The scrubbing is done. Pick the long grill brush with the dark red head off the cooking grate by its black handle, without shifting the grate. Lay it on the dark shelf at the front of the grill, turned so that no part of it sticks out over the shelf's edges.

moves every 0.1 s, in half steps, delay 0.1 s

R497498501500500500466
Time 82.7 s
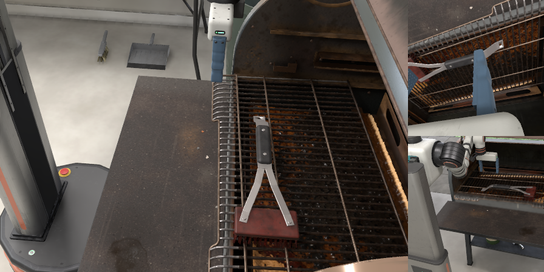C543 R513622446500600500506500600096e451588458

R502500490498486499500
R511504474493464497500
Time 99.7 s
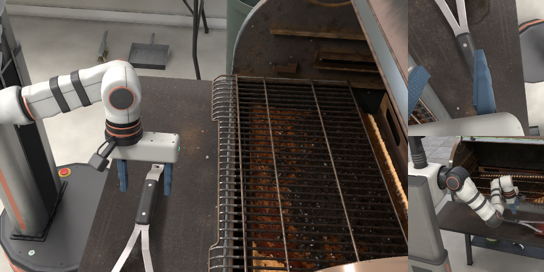C543 R469666387499598481400501507075e403625401

hold
hold
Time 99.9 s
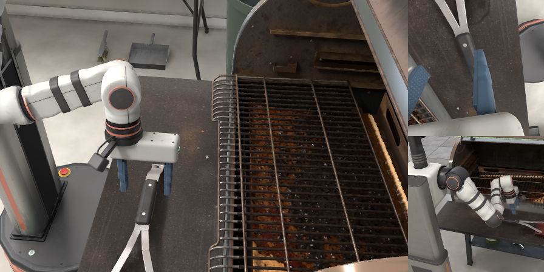C543 R469666387499598481400501507075e403625401

hold
hold
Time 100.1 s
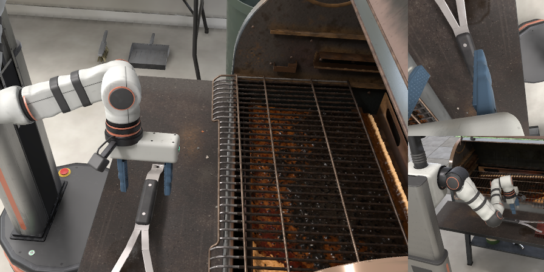C543 R469666387499598481400501507075e403625401

done
